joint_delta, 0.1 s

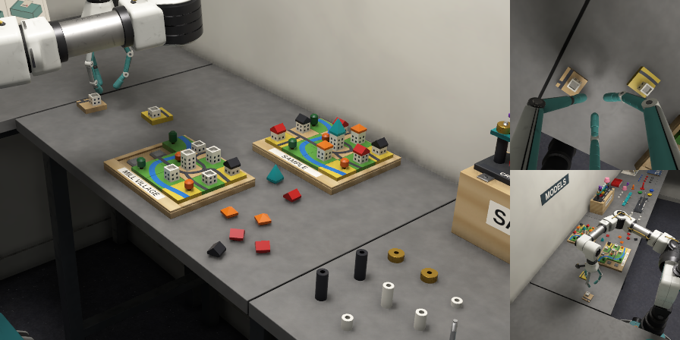R joints 101 20 -88 98 -85 93 -13, 462 50 78, -1 0 -100, 2 -100 0, 35, tips 0 -24 200, 21 12 200, -21 12 200. Torso joints 277. Base. Camera -401 -1537 833, 56 67 -48, 77 -63 1

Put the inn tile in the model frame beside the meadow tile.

R496438483459494478585500t500500500i500500500m501500499 T498 B500500500
